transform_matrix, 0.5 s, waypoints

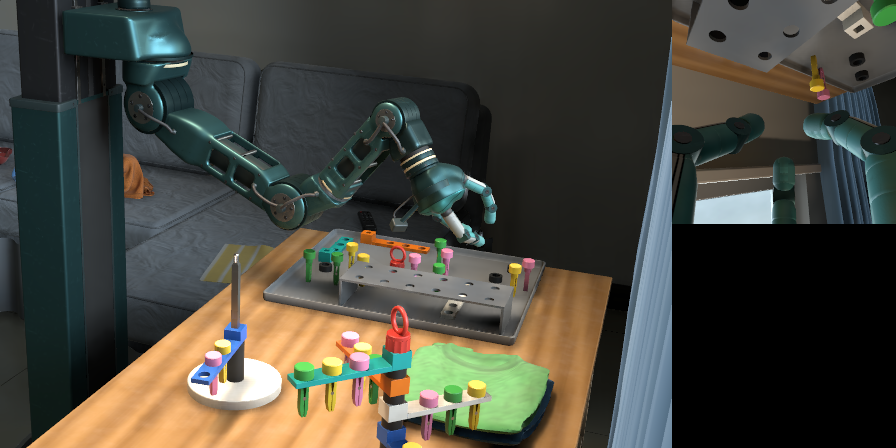R 720 -52 171, 55 48 -69, -25 88 41, 36, tips 0 -26 153, 23 13 152, -23 13 153. Base. Camera 965 -1640 702, -28 90 -32, 95 31 5
matrix: -0.796 -0.250 0.551 0.720 0.054 0.877 0.477 -0.052 -0.602 0.410 -0.685 0.171; gripper: 0.036; thumb: 0.000 -0.026 0.153; index: 0.023 0.013 0.152; middle: -0.023 0.013 0.153
base: 0.000 0.000 0.000

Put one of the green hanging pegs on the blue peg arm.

matrix: -0.775 -0.606 0.181 0.682 -0.535 0.781 0.324 -0.005 -0.337 0.154 -0.929 0.129; gripper: 0.037; middle: -0.023 0.014 0.153
